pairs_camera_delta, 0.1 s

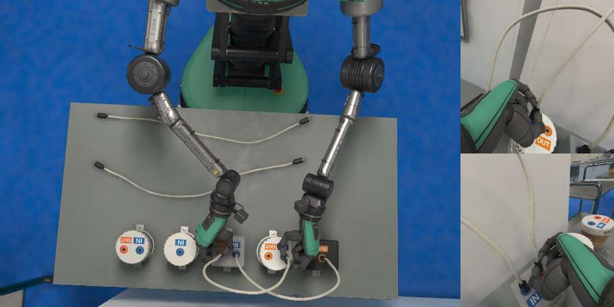R -24 276 1323, 33 74 58, -86 49 -13, 3, tips 18 34 107, 18 58 108, 6 45 62, -10 44 56, -22 42 51. L 139 280 1304, -69 57 45, -55 -81 19, 2, tips 18 -35 105, 19 -58 108, 6 -45 62, -10 -44 55, -22 -42 51. Base. Camera 1474, 2 -15 -99

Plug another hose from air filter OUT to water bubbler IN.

R: position x=+0 y=+0 z=+0 grip=-3 thumb thumb_x=+0 thumb_y=+11 thumb_z=-6 index index_x=+2 index_y=-10 index_z=-6 middle middle_x=+0 middle_y=+0 middle_z=+0 ring ring_x=+0 ring_y=+0 ring_z=+0 little little_x=+0 little_y=+0 little_z=+0 | L: position x=+0 y=+1 z=+1 rotation rx=+0.0 ry=+0.0 rz=+0.0 grip=-2 thumb thumb_x=+0 thumb_y=-8 thumb_z=-4 index index_x=+2 index_y=+10 index_z=-6 middle middle_x=+0 middle_y=+0 middle_z=+0 ring ring_x=+0 ring_y=+0 ring_z=+0 little little_x=+0 little_y=+0 little_z=+0 | base forward=+0 left=+0 turn_left=+0.0
